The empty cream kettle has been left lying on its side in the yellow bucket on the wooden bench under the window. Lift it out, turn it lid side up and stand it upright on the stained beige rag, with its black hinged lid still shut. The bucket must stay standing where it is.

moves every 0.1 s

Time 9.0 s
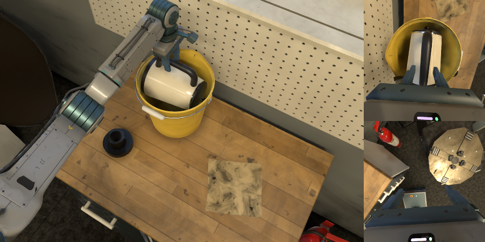C561 R593747192500600500524500403110e511727172 L493732431508600496448501415046e435696362

L500526497
L500519497
L500511498
hold
L499501498
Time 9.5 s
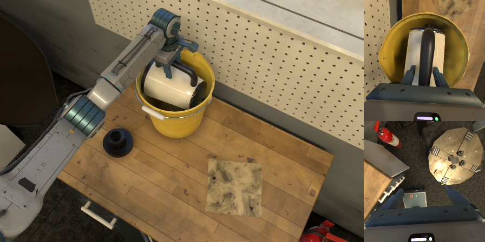C561 R593747192500600500524500403110e511727172 L494740431508600497448501415046e435699361

L499500498500500500460
L498500498500500500460
L498500498500500500460
hold
L499499498500500500464
hold
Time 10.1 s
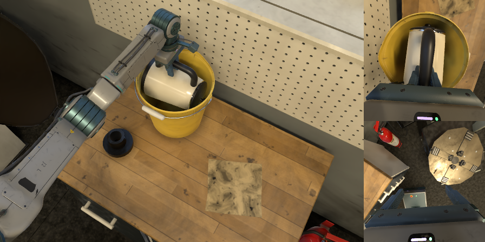C561 R593747192500600500524500403110e511727172 L494740431508600496448501415023e435699361

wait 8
L499497497
L499495497
L499493497
L499492497
L499492497
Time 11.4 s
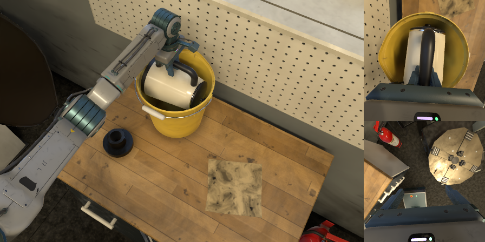C561 R593747193500600500524500403110e511727172 L494740431508600496448501415023e434699361

hold
hold
hold
hold
hold
L498494497
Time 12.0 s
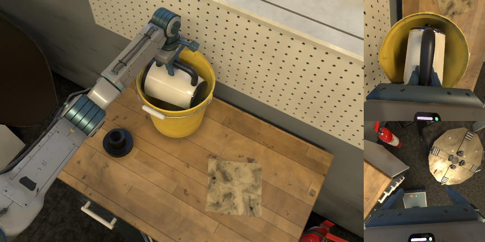C561 R593747193500600500524500403110e511727172 L494740431508600496448501415023e434699361

hold
hold
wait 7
L497493496
hold
hold
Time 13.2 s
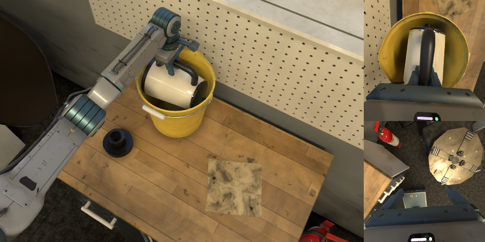C561 R593747193500600500524500403110e511727172 L494739431508600496448501415023e434699361

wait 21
L498493496
hold
hold
hold
hold
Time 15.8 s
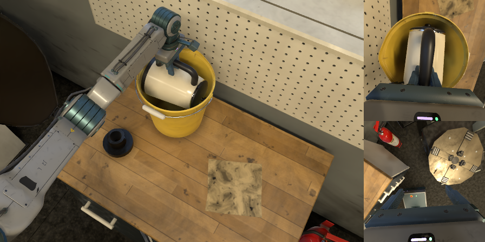C561 R593747193500600500524500403110e511727172 L494739431508600496448501415023e434699361

hold
hold
L497494497
hold
hold
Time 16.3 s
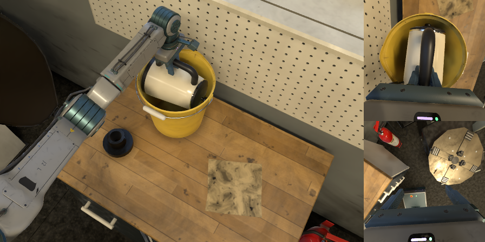C561 R593747192500600500524500403110e511727172 L494738431508600496448501415023e435698361

hold
hold
hold
hold
L497487496
L497477496
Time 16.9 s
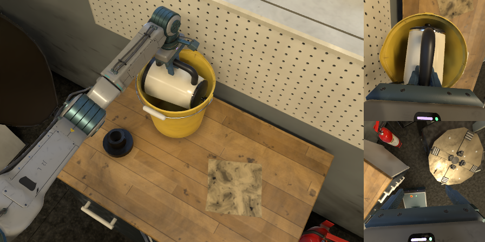C561 R593747193500600500524500403110e511727172 L494738431508600496448501415023e435698361

L497466497
L498460497
L498452497500499499500
L499448496500499497500
L504443492499498494500
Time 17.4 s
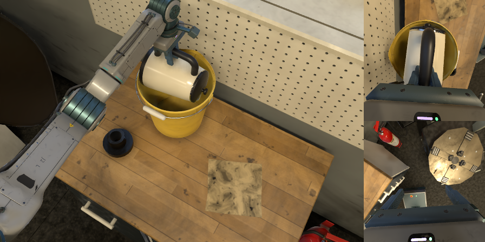C561 R593747193500600500524500403110e511727172 L494723431509600495449501414023e436693363

L512441486498498492500
L523442478496498489500
L534444470495498486500
L544452463493498484500
L550459459493498483500
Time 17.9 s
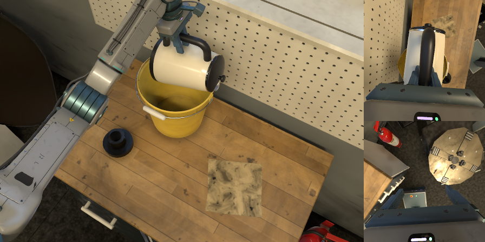C561 R593747192500600500524500403110e511727172 L504702423525596490452503412023e439687363

L554468455492498482500
L556475454491498481500
L556485452490498481500
L556494451490498481500
L555505451490499480500
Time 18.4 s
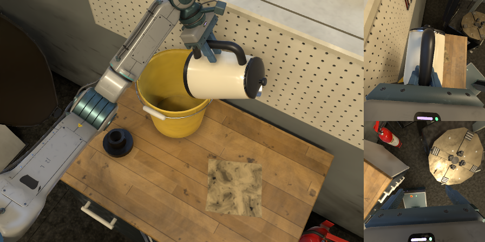C561 R593747192500600500524500403110e511727172 L527693406549585479456503410023e444691360

L553515452490499480500
L549524454490499479500
L545532455490498479500
L539538457490497480500
L535542458490497480500
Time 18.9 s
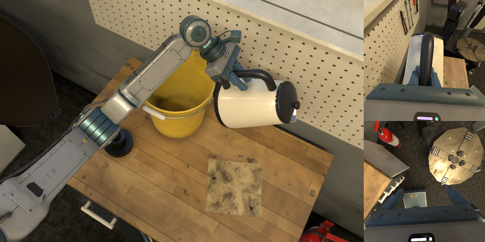C561 R594747192500600500524500403110e511727172 L548704388570565471459503409022e443706355

L531545459491497480500
L528548459492497480500
L524550460492496481500
L521551460492496482500
L518551460493495482500
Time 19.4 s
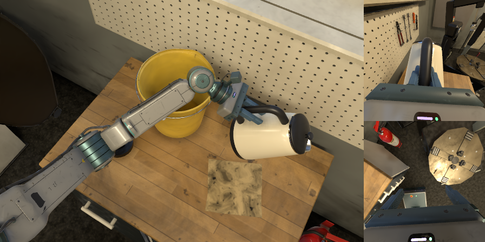C561 R594747192500600500524500403110e511727172 L561724372585542468463503407023e437723345

L516551459493494483500
L513551458494493483500
L512549458494493484500
L509545460495493486500
L507538464495494488500
